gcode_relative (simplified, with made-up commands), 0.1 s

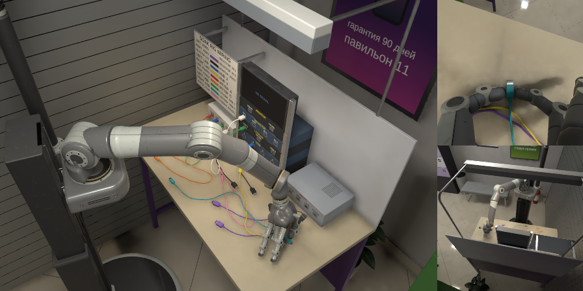R 698 -276 7, 8 -39 -92, -91 -41 10, 18, tips 0 -22 157, 30 125 157, 0 20 160, -30 124 157. Camera 146 -994 1338, 25 68 -69, 94 -35 0

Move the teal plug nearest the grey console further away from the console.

G91 G1 X0.0 Y0.0 Z0.0 A0.0 B0.0 C0.0 S10.8
